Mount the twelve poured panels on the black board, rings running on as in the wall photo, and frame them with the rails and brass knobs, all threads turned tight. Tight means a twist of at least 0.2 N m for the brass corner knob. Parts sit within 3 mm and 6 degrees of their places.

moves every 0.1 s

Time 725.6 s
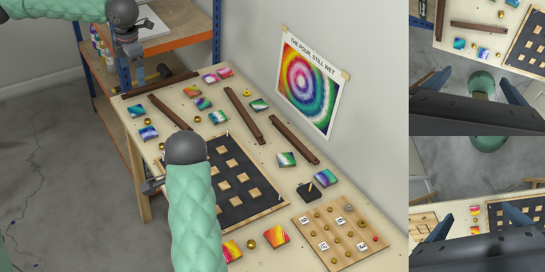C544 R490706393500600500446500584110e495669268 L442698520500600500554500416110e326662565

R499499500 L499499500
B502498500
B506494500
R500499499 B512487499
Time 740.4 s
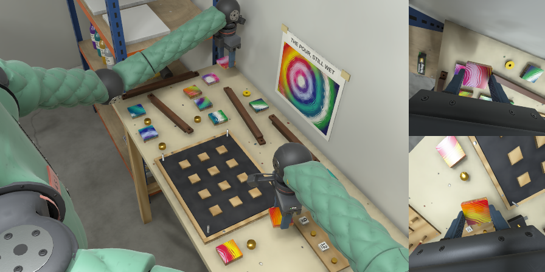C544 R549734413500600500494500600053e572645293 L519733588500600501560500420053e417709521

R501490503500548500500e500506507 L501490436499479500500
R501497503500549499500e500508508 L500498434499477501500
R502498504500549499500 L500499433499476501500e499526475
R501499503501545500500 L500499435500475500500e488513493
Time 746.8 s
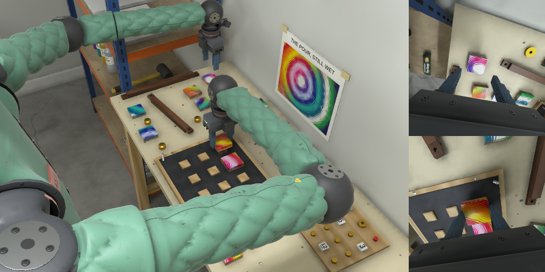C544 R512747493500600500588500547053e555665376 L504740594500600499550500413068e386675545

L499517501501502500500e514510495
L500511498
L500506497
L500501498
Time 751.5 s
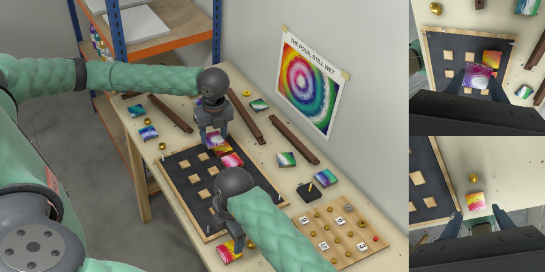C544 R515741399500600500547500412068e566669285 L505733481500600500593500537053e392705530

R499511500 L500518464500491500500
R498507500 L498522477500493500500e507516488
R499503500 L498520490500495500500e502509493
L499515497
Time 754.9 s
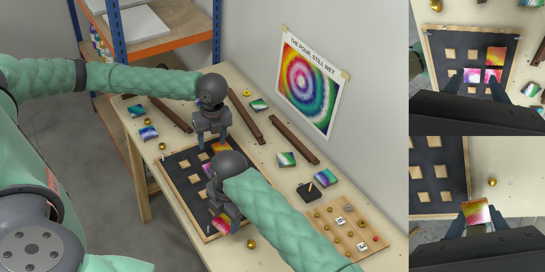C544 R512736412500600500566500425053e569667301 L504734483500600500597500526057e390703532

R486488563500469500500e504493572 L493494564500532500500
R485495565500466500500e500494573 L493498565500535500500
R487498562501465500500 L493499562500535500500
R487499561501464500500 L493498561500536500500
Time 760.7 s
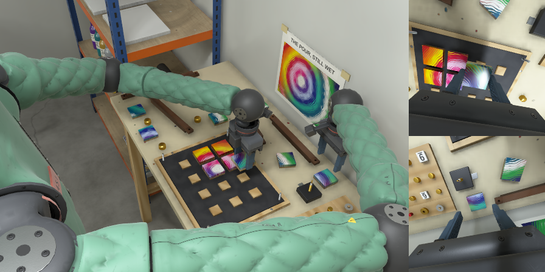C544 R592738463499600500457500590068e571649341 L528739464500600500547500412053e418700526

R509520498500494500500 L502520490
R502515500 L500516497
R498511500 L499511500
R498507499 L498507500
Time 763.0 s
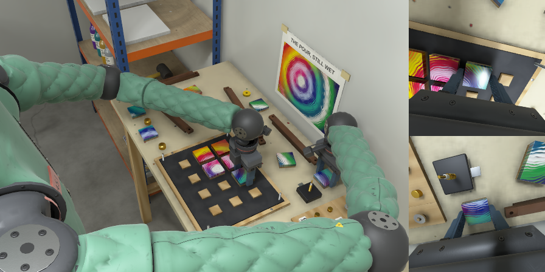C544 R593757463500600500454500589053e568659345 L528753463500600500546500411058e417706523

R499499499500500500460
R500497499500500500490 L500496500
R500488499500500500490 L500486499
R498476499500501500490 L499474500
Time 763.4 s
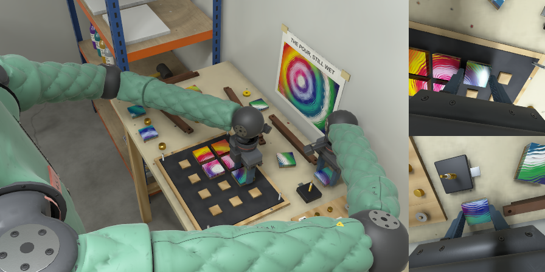C544 R593754463500600500454500589053e568659345 L528749463500600500546500411058e418705523

R492464498500508500500 L497463506500499500500
R483457498500517500500 L493459514
R470459498500528500500e503484497 L489466526500499500500
R460467499500537500500e502487500 L485478536500499500510
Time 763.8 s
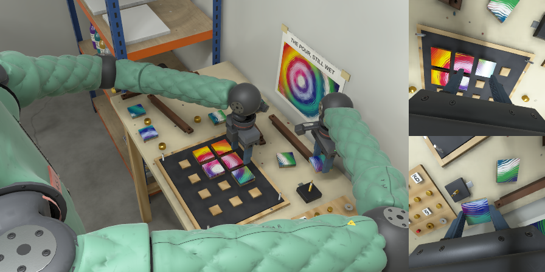C544 R583737463500600500484500599053e571650341 L525735472500600500548500412058e415699528

R454478499500542500500 L483488543
R451488499500543501500 L482495546500499500500
R449495499500543501500 L482498547e472486515
R450497498500542501500 L482499546500499500500
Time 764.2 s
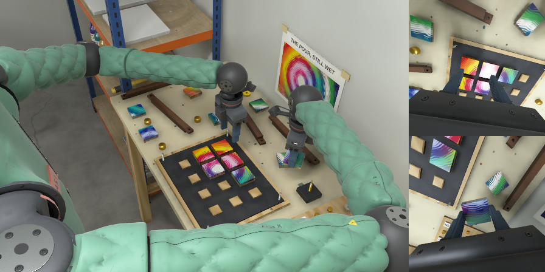C544 R562733463500600500546500589053e571648339 L517733492500600500549500413058e401692536

R450498498500542500500 L483498546
R449499498500542500500e495521509 L482498546501499501500
R448499498500543500500e494524510 L482498547
R450499497500543500500 L482499546500499500500
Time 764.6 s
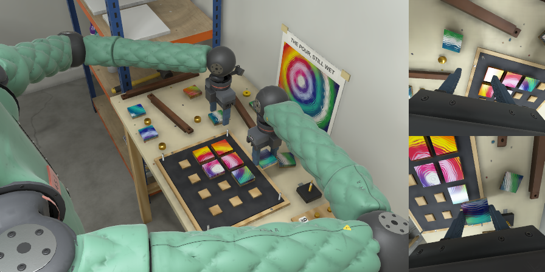C544 R540733463501600500590499543053e570654341 L509733513500600500550500413068e388686541

R449498498500543500500 L482498547
R447499498500543501500 L482498547500499500500
R448499498500544500500 L481498547
R447499498500545500500 L481498548501499500500e483487505
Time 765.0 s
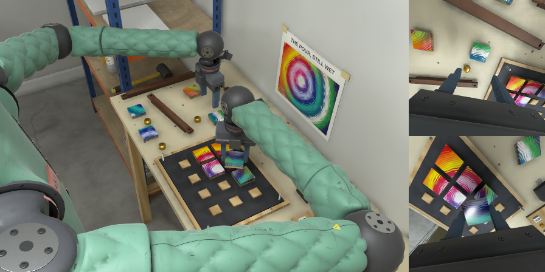C544 R518733462500600500598500480053e567661346 L501733534500600499551500414068e377681544

R447499498500545500500 L481498549e484487505
R448504498500546500500 L480498551500498500500e486491503
R450510498500546500500 L480499553e488493502
R459515498500540500500 L479500553501499500500e490492502
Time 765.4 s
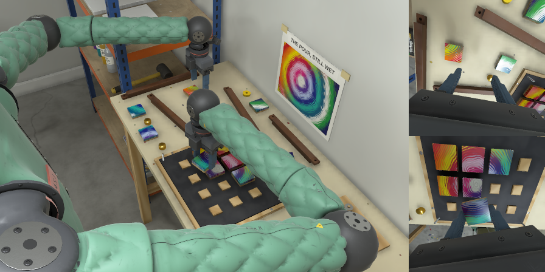C544 R496736462500600500564500423053e562672354 L493733557500600499553499415068e367675546

R472520498500529500500 L480503551501499500500e494493502
R486521498500516500500 L485509540e498500500
R495519498 L490517527501499500500
R499513498501502500500 L494520513501499500500
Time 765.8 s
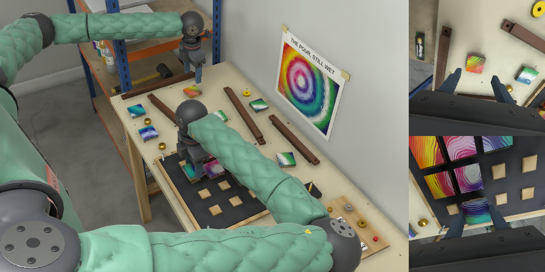C544 R490745462500600499547499412053e558682356 L487739573500600500554500416068e363673546

R500508499 L498517503
R500504499 L499512499
L500508498
R499499498 L500504498
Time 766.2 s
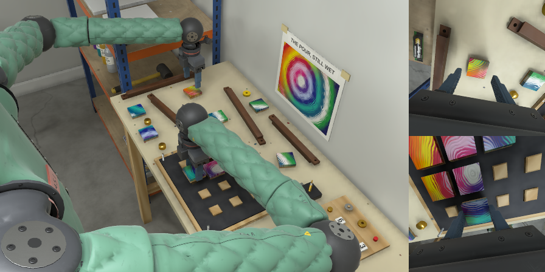C544 R490747462500600500547500411053e557683355 L487745574500600500554500416068e363675545

hold
hold
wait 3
R500499498 L500497498
hold
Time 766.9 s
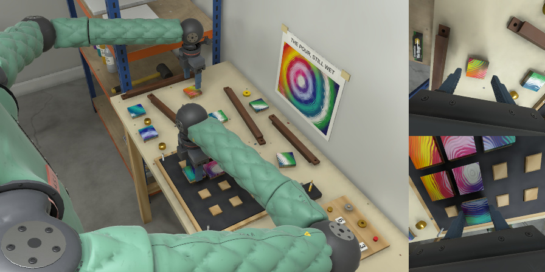C544 R490747462500600500547500412053e557683355 L487745573500600500554500416068e364675545

hold
R500499499 L500500499
R500503500 L499508498500499500500
R500508500 L499516497
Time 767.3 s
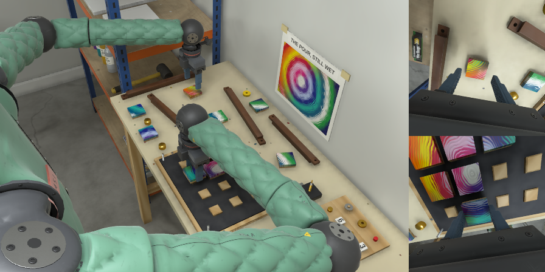C544 R491747462500600500547500412053e557683355 L487747573500600500555500416068e364676545

R500510499 L499520498
R500509499 L500518499
R500507499 L499514499
R500504499500500500510 L499509498500500500460
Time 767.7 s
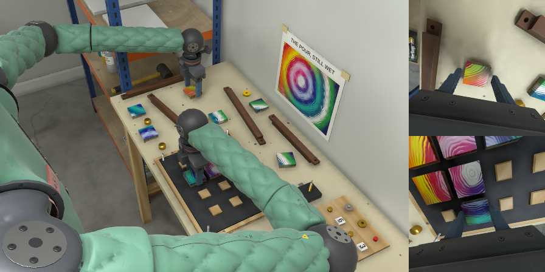C544 R491752462500600500547500412053e556686355 L487755573500600500555500416068e365679544

R500501499500500500505 L499503499500500500460
L500499499500500500460
L500498499500500500460
R500497498 L500496498500500500490
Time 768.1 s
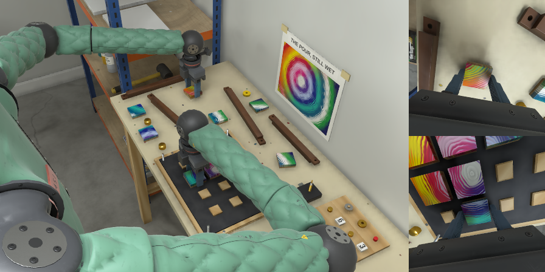C544 R491753462500600500547500412058e556686355 L487756573499600500555500416053e365680544

R500487499 L500487499500500499490
R501474499500499500500 L500475498501501499490
R507463501500496500500 L499463492501504500500
R516459503500492500500 L498456483500509501500e501486505
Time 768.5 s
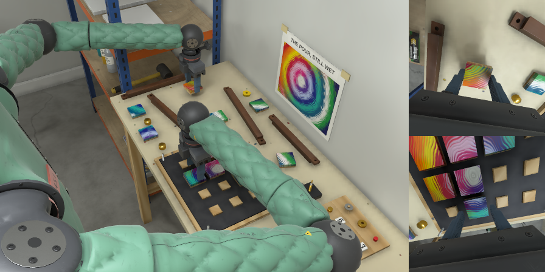C544 R492743462500600500549500413058e558681355 L487747572500600500553500415053e363677545

R532466508500486500500 L498458470500514500500
R548476512500480500510 L498463456500519500500
R558488515500475500500 L497478445499524500500
R564494516500472500500 L497489439499528501500
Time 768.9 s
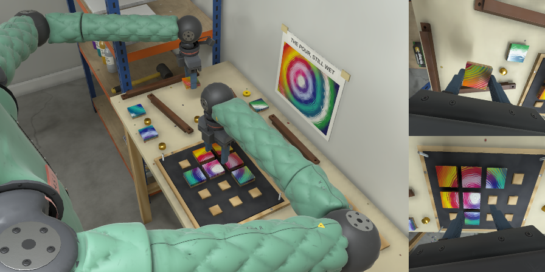C544 R511733468500600500571500430065e563670353 L486733555500600500528500404053e359671546

R565498517500469500500e505481502 L497497436500531501500
R566498518501467500500e504481504 L497499435500533500500
R565499517501468500500 L496498436499534500500
R565499517501470500500 L495498435499534500500
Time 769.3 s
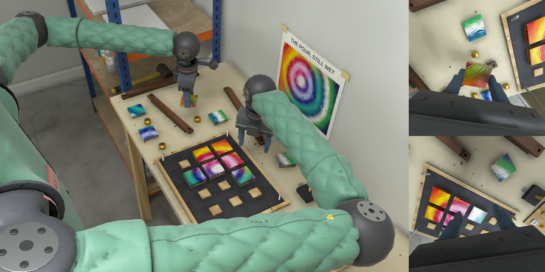C544 R539733476499600500595500469068e566661353 L485733528500600501480501402053e359672546

R560502516500474499500 L496499435499534500500
R553506514500478499500 L497499436500533500500e520510498
R539515510501483499500 L497499436500532500500e524511498
R523521505501488500500 L497499438500529501500
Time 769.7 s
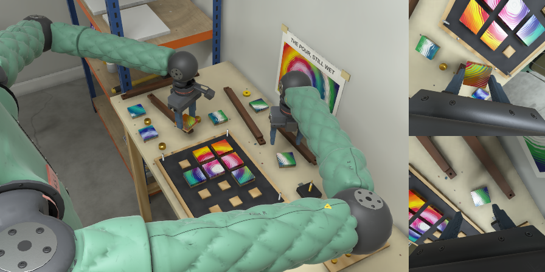C544 R562736482500600500600500502068e565659357 L483733501500600501436501423053e365675545

R509521501 L497505441499526501500
R502516500500498499500 L497510448499522500500
R499511499 L497518463500517500500
R498507499 L498521477500512500500
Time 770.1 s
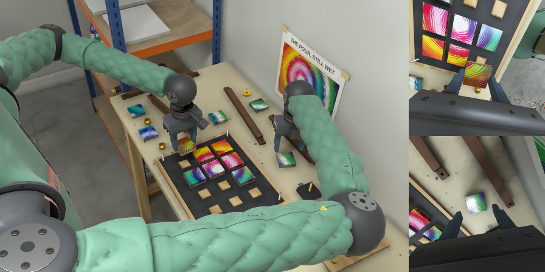C544 R565744483500600500600500508068e563663358 L482738480500600500414500449053e374683543

R499503499 L499520489
L500516496
R500499498 L500511499
L500506499
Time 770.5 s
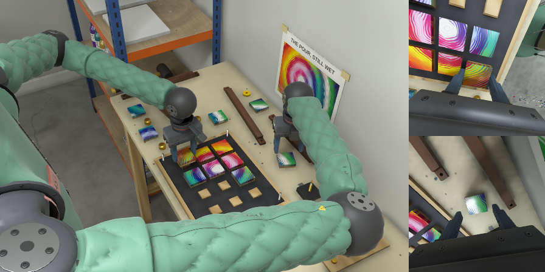C544 R565745483500600500600500508068e563663359 L482745477500600500412500453053e374686541

L500502499
hold
hold
L499498499
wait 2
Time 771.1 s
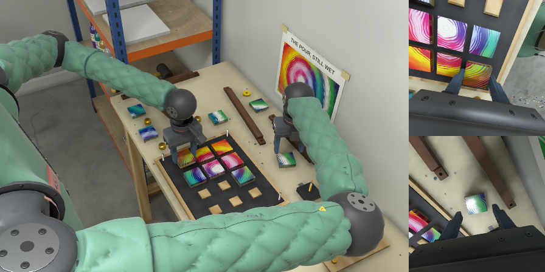C544 R565745483500600500600500508068e563664358 L482746477500600500412500453053e374686541

hold
L499499499
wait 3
R499508499 L500502499500501500500
R498518499 L500507498
R498521499 L500509498
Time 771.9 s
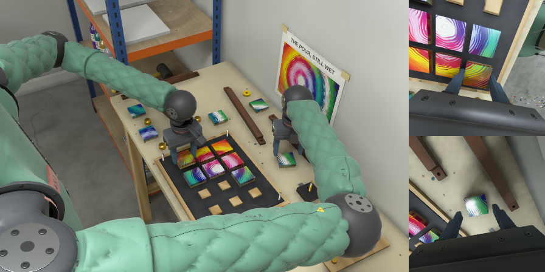C544 R565750483500600500600500508068e562666359 L482748477500600500411500453053e374687541

R500518499 L500509498
R500514499 L500507499
R499509499501499500460 L499504499500500500510
R499503499501499500460 L499501499500500500505
